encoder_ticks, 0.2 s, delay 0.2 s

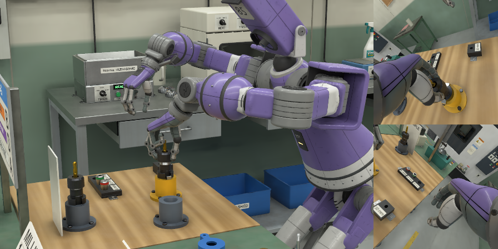R joints 141 79 -94 123 -96 70 -149, 474 -277 182, 0 0 -100, 97 25 0, 31, tips 15 24 124, 24 70 125, 7 70 125, -10 40 66. L joints 128 45 -93 112 86 -55 19, 503 43 123, -1 0 -100, -61 79 0, 32, tips 16 -23 124, 23 -71 125, 6 -70 125, -10 -43 56. Torso joints 377. Base. Camera 1065 1591 636, -36 -90 -25, -93 38 -1
3656,2952,984,3443,957,2844,357,31,15,24,124,24,70,125,7,70,125,-10,40,66,3510,2556,991,3327,3023,1423,2265,32,16,-23,124,23,-71,125,6,-70,125,-10,-43,56,377,0,0,2048

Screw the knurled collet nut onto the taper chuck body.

3657,2952,985,3442,958,2846,356,31,15,24,124,23,70,125,7,71,126,-10,40,66,3438,2469,1071,3080,3395,1253,1505,17,19,-65,105,20,-46,116,5,-49,116,-10,-42,57,377,0,0,2048
